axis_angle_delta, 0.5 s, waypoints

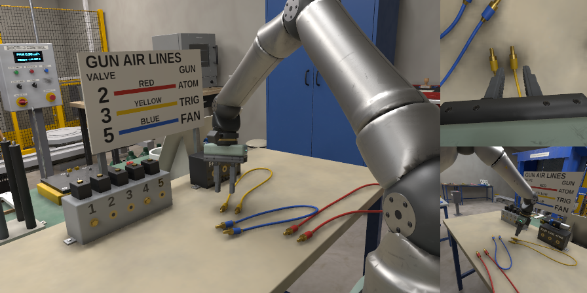R 558 -210 57, -9 19 -98, 91 42 0, 30. Camera -15 423 411, 65 -71 -26, -74 -67 -4

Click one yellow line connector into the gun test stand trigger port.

position: -0.4 0.6 -4.2; rotation: -0.02 0.01 1.00 0.9
